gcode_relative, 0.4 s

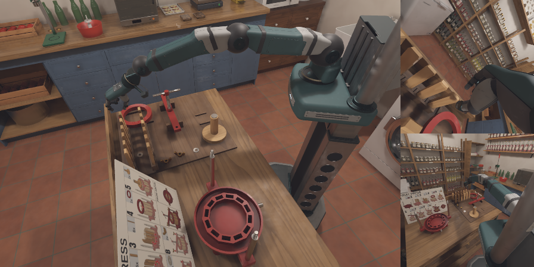R 860 223 180, 26 -14 -96, 84 51 15, 21, tips 15 22 124, 15 72 125, 6 43 74. Base. Camera 330 876 774, 18 -68 -71, -98 -21 -5

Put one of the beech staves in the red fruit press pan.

G91 G1 X0.0 Y0.9 Z-39.0 A0.0 B0.0 C0.0 S21.2
